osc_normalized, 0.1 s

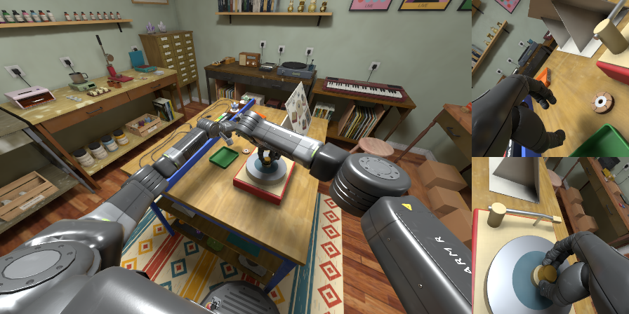R 544 72 130, 0 0 -100, 72 -69 0, 21, tips 15 29 123, 24 64 125, 6 65 125, -10 41 57, -22 41 52. L 695 275 86, 41 3 -91, -84 41 -36, 43, tips 15 -18 124, 24 -76 126, 6 -76 125, -10 -40 66, -21 -40 59. Base. Camera 60 32 577, 69 25 -68, 34 -94 0

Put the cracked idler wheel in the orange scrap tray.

[-0.002, -0.004, 0.000, -0.002, -0.001, -0.007, 0.88, 0.000, 0.000, 0.000, 0.000, 0.000, 0.000, 0.000, 0.000, 0.000, 0.001, 0.007, -0.007, 0.000, 0.000, 0.000, 0.000, -0.002, 0.001, 0.000, 0.000, 0.000, 0.11, 0.000, 0.000, 0.000, 0.000, 0.000, 0.000, 0.000, 0.000, 0.000, 0.000, 0.000, 0.000, 0.000, 0.000, 0.000, 0.000, 0.000, 0.000]
